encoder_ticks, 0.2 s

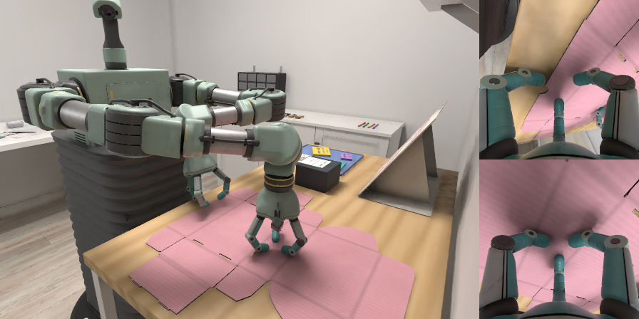R joints 88 2 -98 50 -117 99 17, 618 -14 2, 1 0 -100, -100 -1 -1, 31, tips 0 -24 133, 21 12 132, -20 12 132. L joints 87 16 -98 133 -154 117 139, 377 30 15, 32 0 -95, 47 87 16, 48, tips 0 32 133, 28 -16 132, -27 -16 132. Torso joints 262. Base. Camera 879 -479 396, -58 74 -33, 79 62 1
3055,2067,932,2612,718,3177,2241,31,0,-24,133,21,12,132,-20,12,132,3038,2230,937,3562,299,3374,3626,48,0,32,133,28,-16,132,-27,-16,132,262,0,0,2048

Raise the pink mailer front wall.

3045,2064,931,2607,716,3170,2241,37,0,-26,134,22,13,135,-25,15,136,3029,2234,930,3550,291,3363,3619,47,0,32,133,27,-15,132,-28,-16,132,262,0,0,2048
